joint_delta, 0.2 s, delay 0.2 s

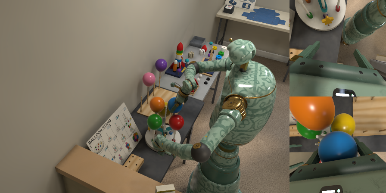R joints 73 8 -81 111 98 -132 141, 395 33 286, 38 1 -92, 3 -100 0, 96. L joints 65 70 -94 101 124 -63 -67, 362 305 143, -9 -48 -87, -98 18 0, 110. Torso joints 411. Base. Camera 161 1460 1497, 23 -75 -62, -95 -32 4

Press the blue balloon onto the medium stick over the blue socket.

R503501499499506504498514 L501502500503500499502500 B500500500
